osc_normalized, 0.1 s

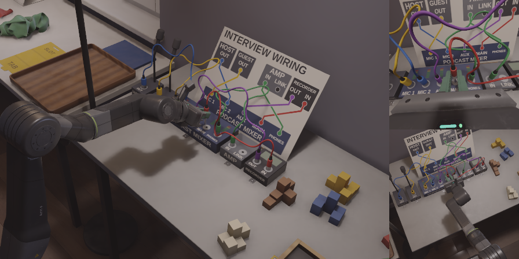R 735 -15 112, 85 0 -52, -1 -100 -1, 13. Base. Camera -89 -744 974, 56 52 -65, 70 -71 4

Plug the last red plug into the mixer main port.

[0.004, -0.001, -0.007, -0.006, 0.003, 0.002, 0.99, 0.000, 0.000, 0.000]
